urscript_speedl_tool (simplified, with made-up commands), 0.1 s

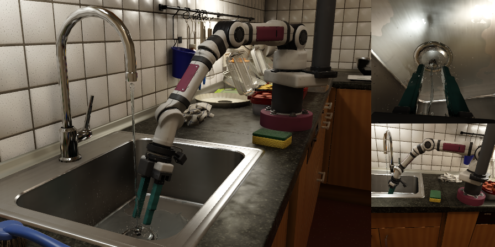R -105 420 760, -27 93 -25, 68 0 -73, 32. Camera 1164, 0 25 97, 100 0 0

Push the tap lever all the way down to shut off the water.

speedl(in_tool([0.037, -0.023, -0.236, -0.07, 0.42, -0.13]), a=5)
rq_move(172)
